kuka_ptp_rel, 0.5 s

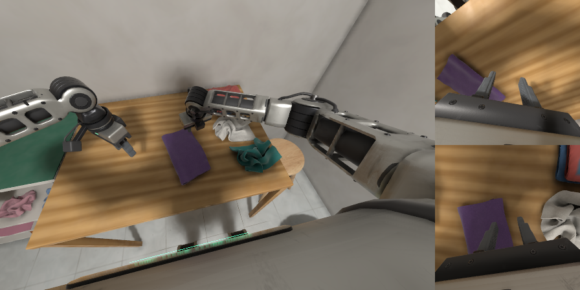R joints 62 13 -80 76 -133 70 47, 542 -7 76, 36 12 -92, 30 -95 0, 42. L joints 73 52 -84 104 78 -86 12, 433 229 140, 0 0 -100, 64 77 0, 50. Torso joints 440. Base. Head -12 55. Camera 111 -15 542, 56 -12 -82, -21 -98 0

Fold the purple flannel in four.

R: PTP_REL {A1 -1.99, A2 -10.17, A3 0.59, A4 -22.30, A5 -0.73, A6 -13.12, A7 -5.06}
